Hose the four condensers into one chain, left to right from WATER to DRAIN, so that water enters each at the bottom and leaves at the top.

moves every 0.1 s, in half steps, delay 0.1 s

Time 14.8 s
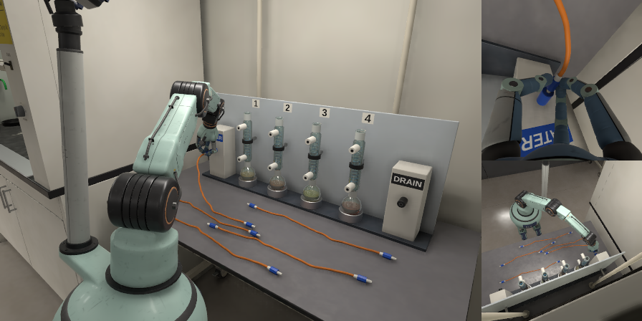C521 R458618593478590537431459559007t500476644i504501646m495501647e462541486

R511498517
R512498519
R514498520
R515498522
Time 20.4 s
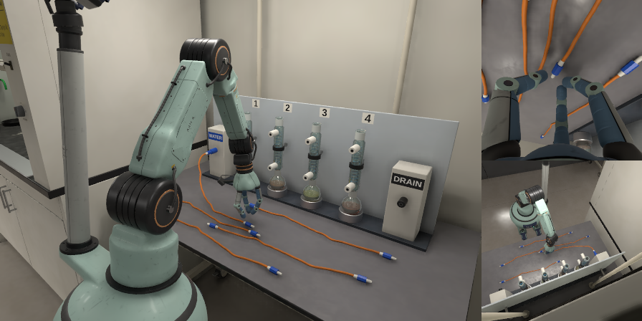C521 R506643500510599491566500575020t500466647i508505646m491505647e478512458

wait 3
R501508502
R499516503
R499528503497500499500
R499536503
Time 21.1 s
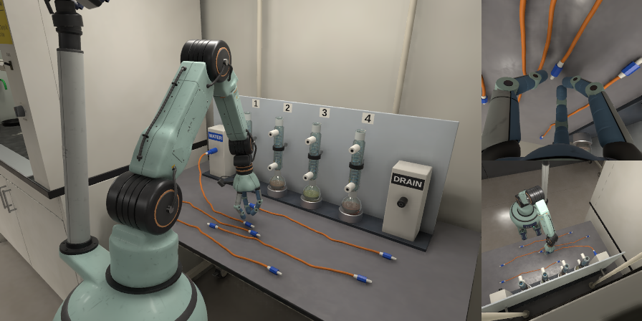C521 R506646500511599491566500575020t500466647i508505646m491505647e479514460

R498536501
R499528498
R499522498
R499516498
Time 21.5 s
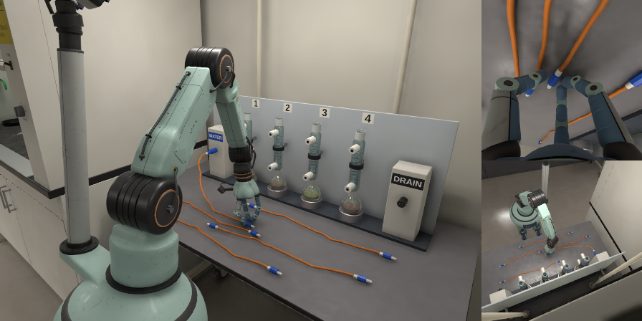C521 R506653500511599490566500575020t500466647i508505646m491505647e480518464

R500508500
hold
hold
hold
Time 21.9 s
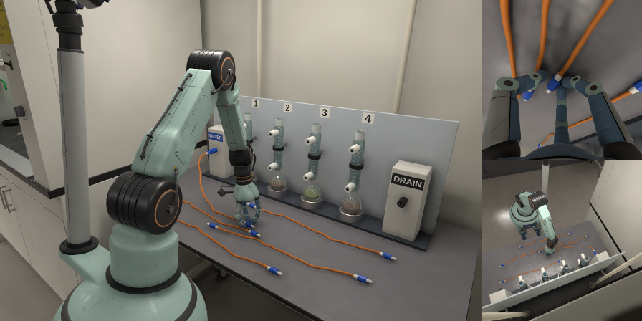C521 R506654500511599490566500575020t500466647i508505646m491505647e480518464

Rt500505500i496498500m505498500
hold
Rt500505500i496498500m505497500
Rt500505500
Rt500505500
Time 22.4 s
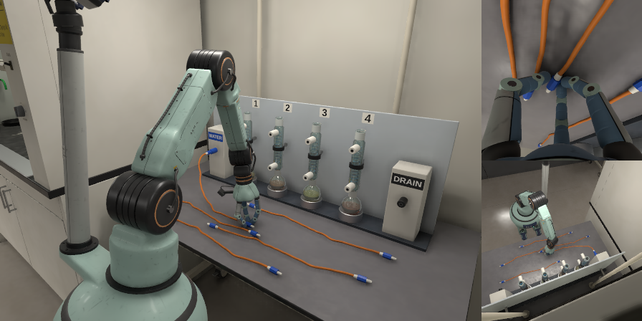C521 R506654500511599490566500575013t500472647i507503648m493503648e480518464

Rt500501500m504498498
Rt500514494i480489486m521488485
Rt500528485i466481468m535480466
Rt500536477i459477451m542477449
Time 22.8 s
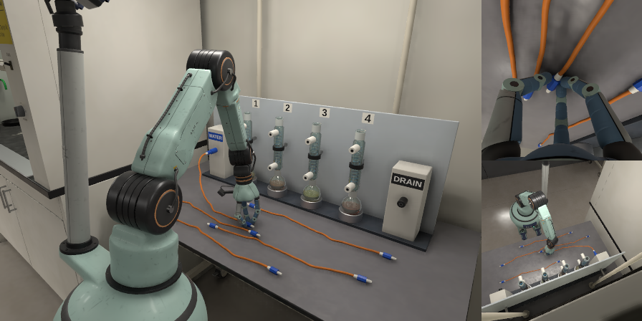C521 R506654500511599490566500575008t500475646i505502647m495502647e480518464

Ri460478453m541477451
Ri460478453
Rt500534479
Rm541477451
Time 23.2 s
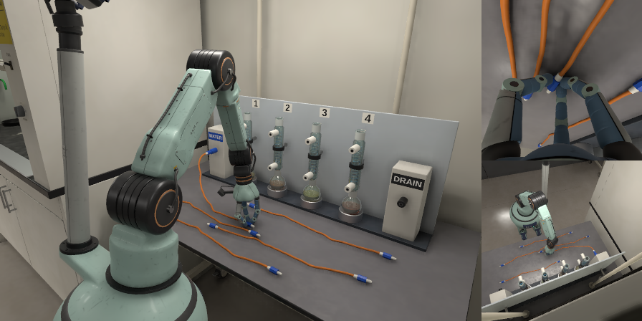C521 R506654500511599490566500575007t500476645i505502646m496502647e480518464

hold
R499490503
R495478509
R487462524500496500500
R480450541498488501500
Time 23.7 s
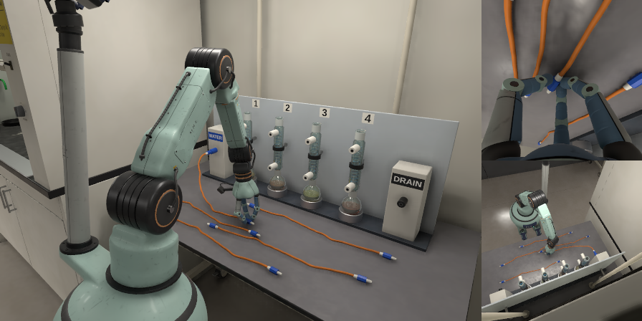C521 R505650503511599490565500576007t500476645i505502646m496502647e478516463

R472446561496468504500
R468450570492448506500
R468456571489436505500
R468460571488432504500
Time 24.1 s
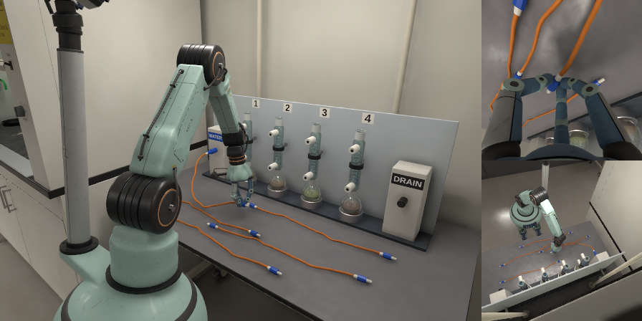C521 R498639517511599489535507593007t500476645i505502646m496502647e473515465

R468464571490432503500
R468466571489432501500
R470468571488434499500
R471468572488434499500
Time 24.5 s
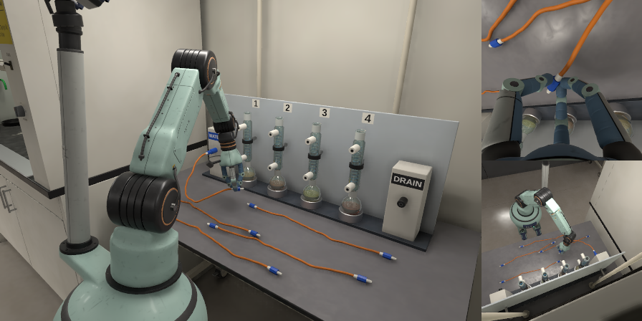C521 R492631532516598487485515598007t500476645i505502646m496502647e468519471

R473470571489434496500
R476470572490432494500
R478472573490436494500
R482474571493440495500
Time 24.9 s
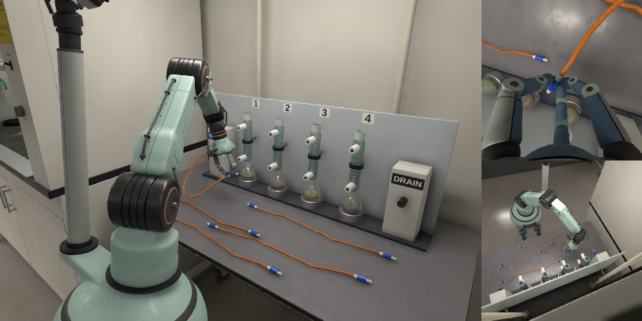C521 R487624548525596489441524577007t500476645i505502646m496502647e462526477

R492478564496456496500
R499482556498474496500
R505490542499488498500
R509496527
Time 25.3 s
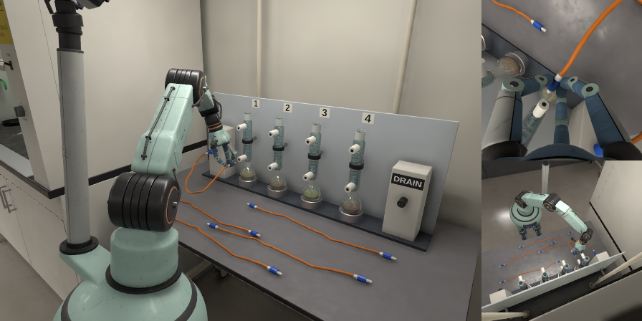C521 R486620561529595493426528561007t500476645i505502646m496502647e460534483

R506500513
hold
hold
hold
hold
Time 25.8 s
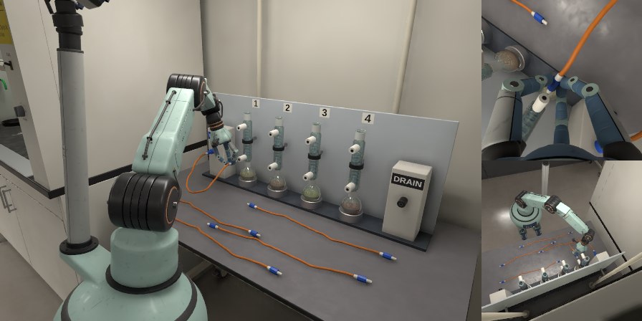C521 R487620562530595493426527561007t500476645i505502646m496502647e460535484

hold
R505500506
R512500514
R516500519500498500500
R516498519
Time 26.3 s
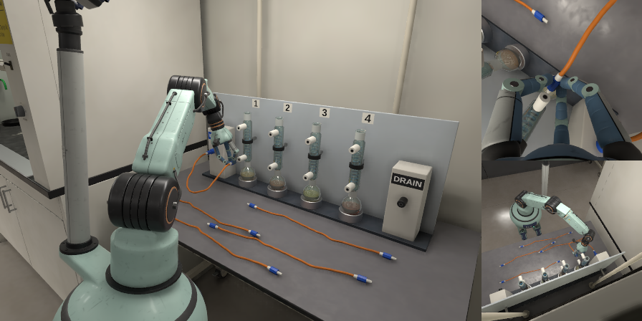C521 R488620564530595493425527561007t500476645i505502646m496502647e461539485

R512500516
R508500512
R505500506
hold
